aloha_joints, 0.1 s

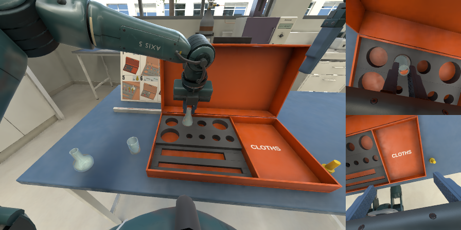R joints -15 136 42 91 -43 104 -149, 379 -296 282, 0 0 -100, 0 -100 0, 110. L joints 126 7 -113 90 -70 71 -104, 475 -21 95, 28 1 -96, 0 -100 -1, 18. Torso joints 258. Base. Head 5 38. Camera 115 7 349, 79 7 -61, 9 -100 0
[2.196, 0.122, -1.970, 1.574, -1.217, 1.247, -1.819, 0.17, -0.262, 2.382, 0.732, 1.595, -0.758, 1.808, -2.598, 1.00, 0.258, 0.000, 0.000, 0.000, 0.086, 0.662]

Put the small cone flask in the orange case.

[2.190, 0.122, -1.974, 1.579, -1.224, 1.239, -1.814, 0.14, -0.261, 2.382, 0.732, 1.596, -0.758, 1.808, -2.598, 1.00, 0.258, 0.000, 0.000, 0.000, 0.084, 0.661]
